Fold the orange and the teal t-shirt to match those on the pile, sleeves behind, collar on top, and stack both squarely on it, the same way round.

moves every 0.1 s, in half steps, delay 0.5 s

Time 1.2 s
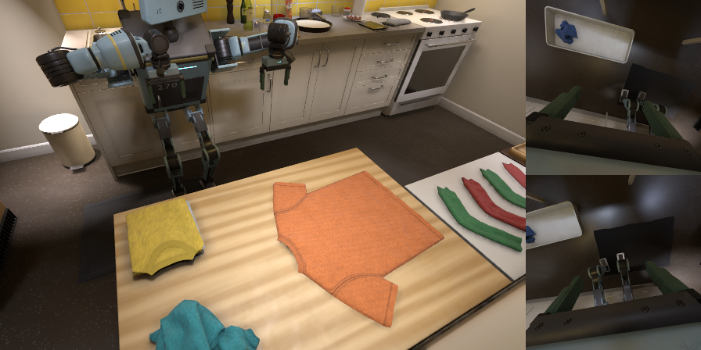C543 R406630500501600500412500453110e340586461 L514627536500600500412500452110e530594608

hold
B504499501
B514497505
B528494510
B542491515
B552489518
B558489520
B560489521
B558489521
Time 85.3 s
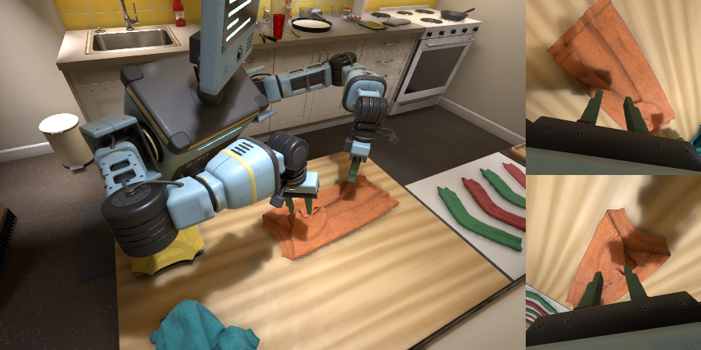C543 R528640367527596503406526524038e451589320 L571640403498598478464479409038e572590493

R497506478498476507500 L433506479506522494500
R498508480498476507500 L430508476506522494500
R498508480498476507500 L427510475506522494500e486478437
R498510480498476507500 L423510474506524494500
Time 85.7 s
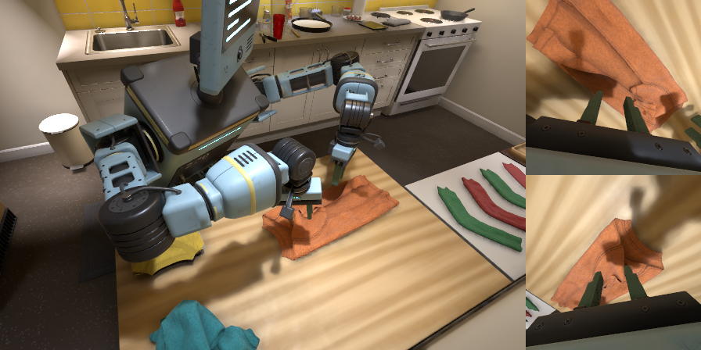C543 R528641363521598508402520507038e450590318 L559641400498599484448485416038e572586486

R498510480498476507500 L421510475505524494500
R500512479498476507500 L420512473505524494500
R502514479497476505500 L417514470505522494500
R499516477497476505500 L416516468505522494500e463486417
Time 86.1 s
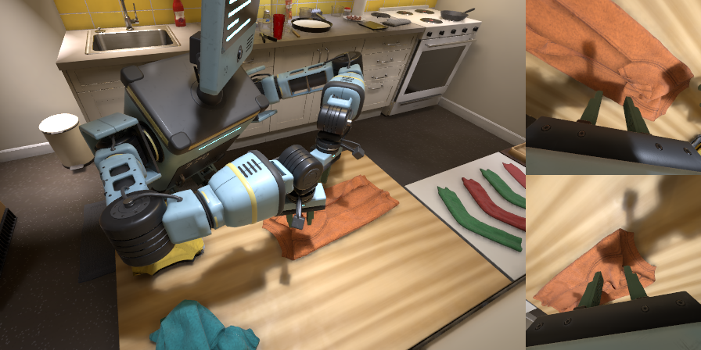C543 R527642358514599510402515489038e450592318 L544642395501599489434492426038e571583475

R499516477495476506500 L414516468504524492500e457486417
R500518479495476506500 L414516468502524493500e451490419
R500514487497484503500 L441514479501514496500
hold
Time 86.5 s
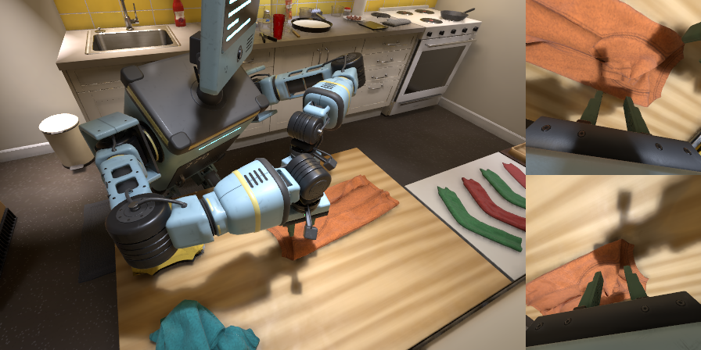C543 R527645354507599510405509471038e451595318 L527645389504600492421499438038e566579460

R500498500 L500500500500500500500
R500498500500500500500
L500500500
hold
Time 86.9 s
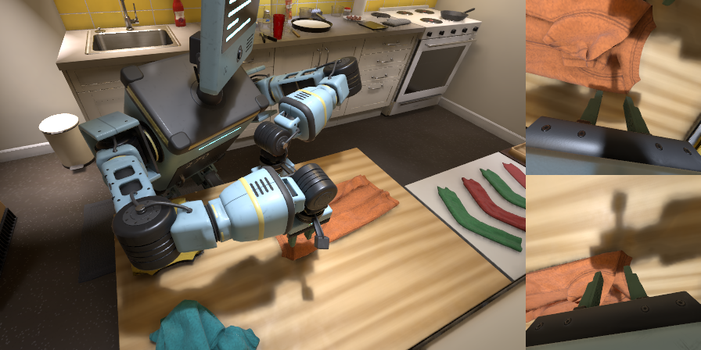C543 R526648349501600508411505454038e453597318 L508648383508599494412504452038e557577442

R497500499 L499500498500502500500 B500500501
R495500497500502500500 L497500497 B500500503
R491500492 L494500494500502500500 B499500506
R488500489500504500500 L493500490500504500500 B499500508
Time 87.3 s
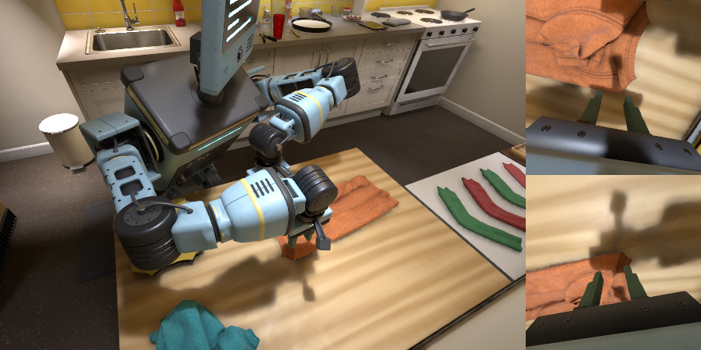C543 R526648349501600508412505453038e453597318 L508649382509599494412505453038e555577439

R485500486500504500500 L490500488500504500500 B500500510
R482500483500506500500 L489500487500504500500 B500500513
R481502479500506500500e474496485 L486500483500506500500 B500500516
R476500478500506500500e473496488 L484500482500508500500 B500500517
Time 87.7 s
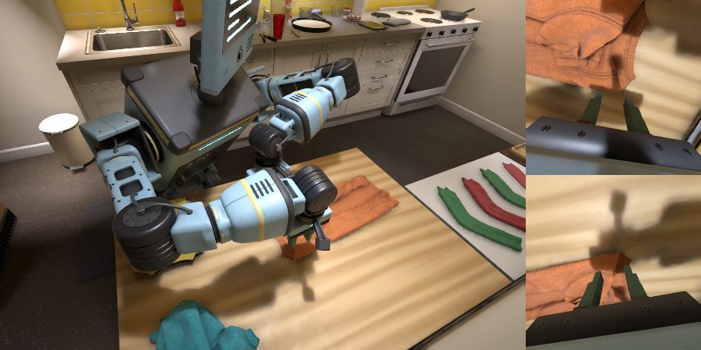C543 R526648349501600508412505453038e453597318 L507649382509599494412505453038e555577439

R474498477500508500500e467496483 L483500480500508500500 B499500519
R473500473500508500500 L483500478500508500500 B499500520
R471500474500508500500 L480498477500508500500 B499500521
R468500472501510502500 L478500478500510500500 B500500522
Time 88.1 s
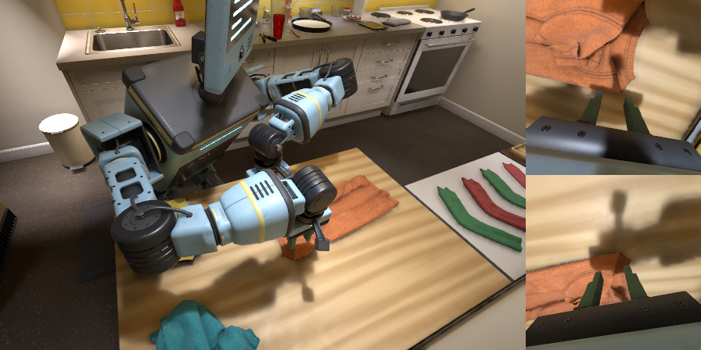C543 R526649349501600508411505454038e453597316 L507649382508599494412505453038e554577440

R468500470501510502500 L478502476498510501500 B500501523
R468500470500508500500 L479500475498510501500 B500501524
R468500470500508500500 L479500475500508500500 B499500524
R468500470500510500500 L478500476500508500500 B499500524
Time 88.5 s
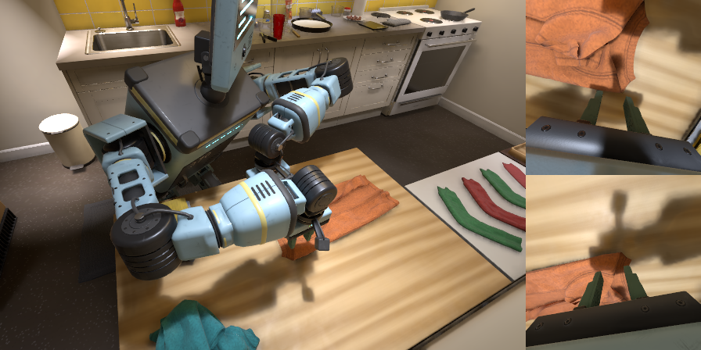C543 R526648349501600508412505453038e454597314 L507648382509599494412505453038e551578442

R467500469500510500500 L478500476500510500500e483498478 B499500523
R470500472500508500500 L481500479500510500500 B499500522
R473500473500508500500 L481500479500508500500 B500500521
R473500473500508500500 L481500479500508500500 B500500520
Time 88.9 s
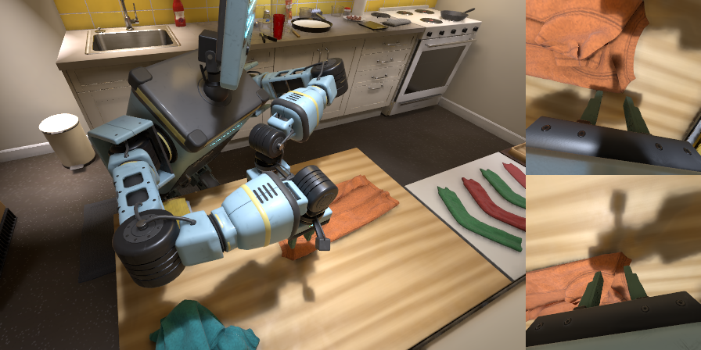C543 R526648349501600508412505453038e455597311 L508648382508599494412505453038e549579445

R476502476500508500500e469498487 L485500480500508500500 B500500518
R477500480500506500500e472492490 L486500483500506500500 B499500517
R480500483500506500500e474498489 L487500485500504500500 B499500515
R483500485 L488500489500504500500 B500500512
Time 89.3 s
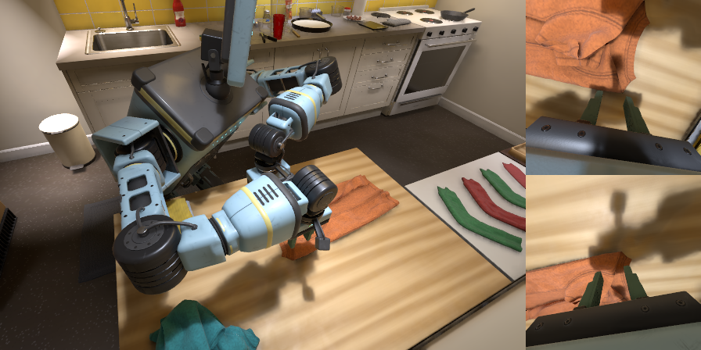C543 R526648349501600508412505453038e457598309 L508649382508599494412505453038e545580448

R488500487500504500500 L491498490500504500500 B500500510
R491500490 L493500492500504500500 B500500508
R494500494 L494502495 B500500505
hold
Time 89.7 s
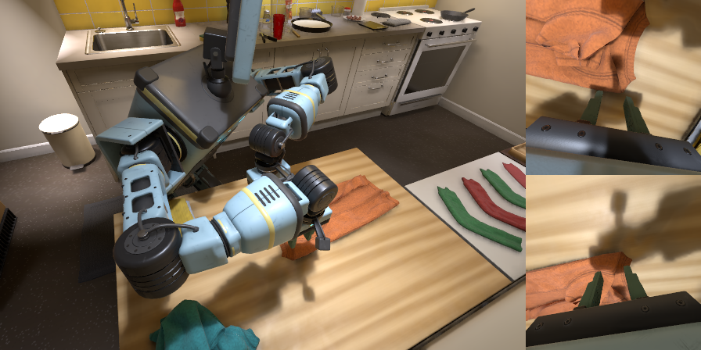C543 R526648349501600508412505453038e457598307 L508649382508599495412505453038e542580450

R499500498
hold
hold
R500506500 L500506500
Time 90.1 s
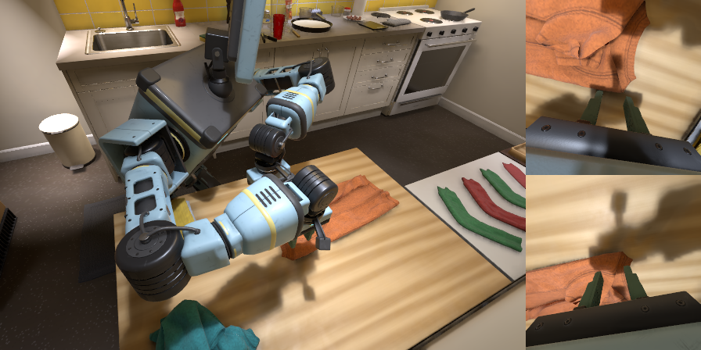C543 R527648349501600508412505453038e458598307 L508648382508599495412505453038e540581451

R500514500 L501514497
R500522500 L501520497
R499524498 L503522497
R499526498 L501524497
R500528500497500499500 L501526496503500501500
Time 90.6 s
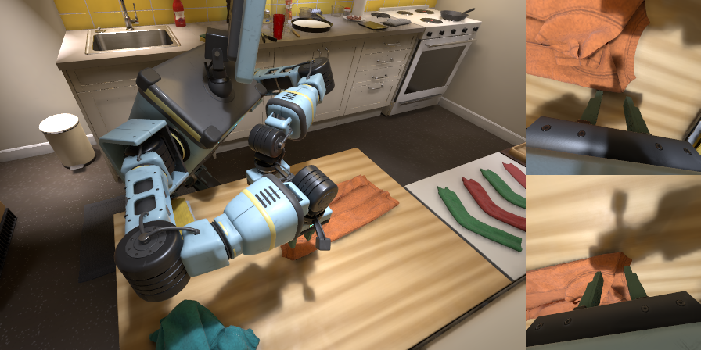C543 R526648349501600508412505453038e458598307 L508649382508599495412505453038e540581451

R500530500 L503528495
R500528500 L503528497
R499528498 L501524497
R500526500 L501522497e505522496
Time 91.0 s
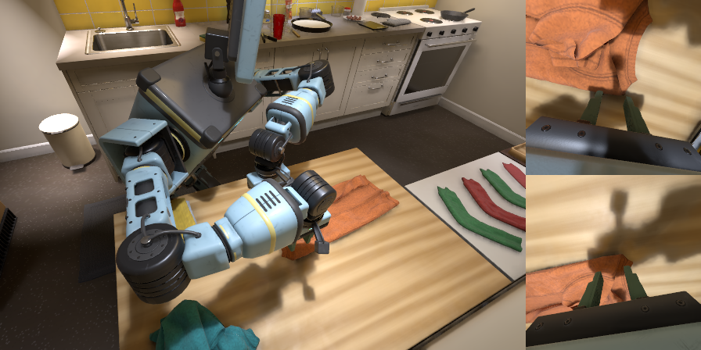C543 R526652349501600508412505453038e458600306 L508652382509599495412505453038e540583451

R500520500 L503520497e507530496
R500516500 L501516497e508526499
R500510500 L502508499
L500506500
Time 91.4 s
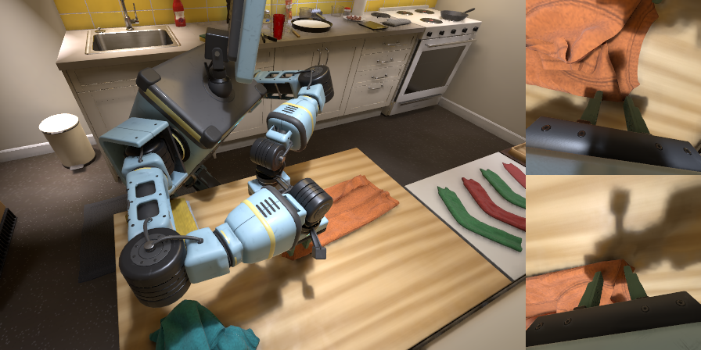C543 R526658349502600507412505453038e458603306 L509658381508600496412505453038e541587449

hold
hold
R499504498498500501493 L500506500501500502493
R499504498498500501490 L500506500501500502490
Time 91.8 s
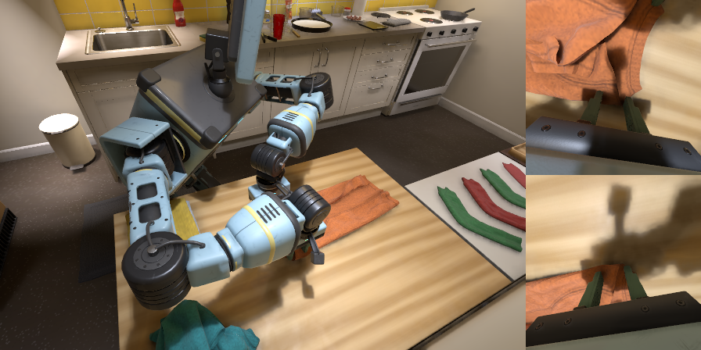C543 R526663349502600507412505453038e458605306 L509662380508600496412505453038e542592448

R500504500
R500504500501500502493 L499506498500500500492
hold
R499504498499500503495 L499506498499500503496
hold
